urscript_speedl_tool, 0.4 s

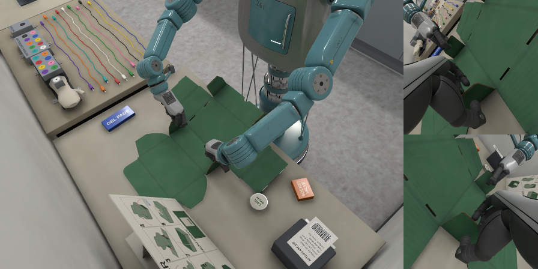R -159 852 674, -6 100 -5, 62 0 -78, 20, tips 17 22 107, 17 72 108, 6 43 73. L -15 858 499, -6 100 -4, 63 0 -78, 21, tips 16 -22 106, 17 -72 107, 6 -44 74. Base. Camera 1700, -6 81 58, 100 8 0

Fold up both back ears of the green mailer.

speedl(in_tool([0.000, 0.000, 0.000, 0.00, 0.00, 0.00]), a=5) # right
rq_move(225) # right
set_thumb([0.003, 0.003, 0.000]) # right
set_index([0.003, -0.012, 0.000]) # right
set_middle([0.000, 0.000, -0.002]) # right
speedl(in_tool([0.000, 0.000, 0.000, 0.00, 0.00, 0.00]), a=5) # left
rq_move(223) # left
set_thumb([0.000, 0.000, 0.000]) # left
set_index([0.000, 0.012, 0.000]) # left
set_middle([0.000, 0.000, 0.000]) # left
set_base([0.000, 0.000, 0.000])
